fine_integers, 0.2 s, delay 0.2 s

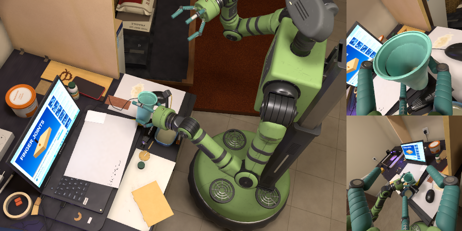R 457 -21 387, 55 81 -22, 83 -56 -1, 102. L 539 202 131, 91 -27 -31, -33 -93 -17, 87. Camera 275 933 1379, 9 -51 -86, -95 -29 7
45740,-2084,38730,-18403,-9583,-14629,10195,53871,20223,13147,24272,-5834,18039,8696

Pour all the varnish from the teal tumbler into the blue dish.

45734,-2084,38728,-18419,-9582,-14636,10200,47341,27599,12058,25442,-9821,19382,8347
